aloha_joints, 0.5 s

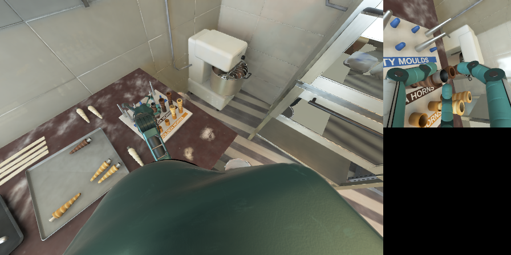R joints 0 12 120 7 -78 75, 604 -63 929, 76 -53 -38, -34 -82 46, 40, tips 0 -28 153, 24 14 153, -24 14 153. Torso joints 594. Base. Camera 89 -32 1472, 44 -24 -86, -48 -88 0
[-0.002, 0.206, 2.088, 0.127, -1.353, 1.316, 0.27, 0.000, -0.028, 0.153, 0.024, 0.014, 0.153, -0.024, 0.014, 0.153, 0.594, 0.000, 0.000, 0.000]

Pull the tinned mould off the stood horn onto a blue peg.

[0.003, 0.213, 2.068, 0.131, -1.341, 1.311, 0.03, 0.000, -0.013, 0.149, 0.008, 0.005, 0.147, -0.007, 0.004, 0.147, 0.594, 0.000, 0.000, 0.000]
